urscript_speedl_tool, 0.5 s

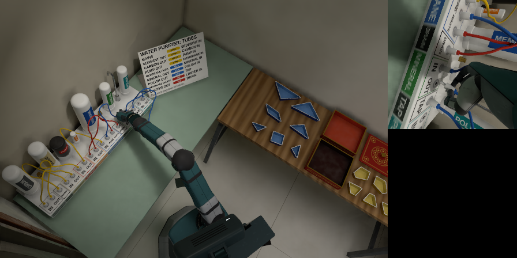R -215 1491 852, 6 56 83, -99 15 -3, 2, tips 18 34 107, 18 57 109, 6 45 63. Base. Camera 1580, 10 89 45, 99 -11 0

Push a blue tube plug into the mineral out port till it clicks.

speedl(in_tool([0.000, 0.000, 0.000, 0.00, 0.00, 0.00]), a=5)
rq_move(255)
set_thumb([0.000, 0.000, 0.000])
set_index([0.000, 0.000, 0.000])
set_middle([0.000, 0.000, 0.000])
set_base([0.000, 0.000, 0.000])
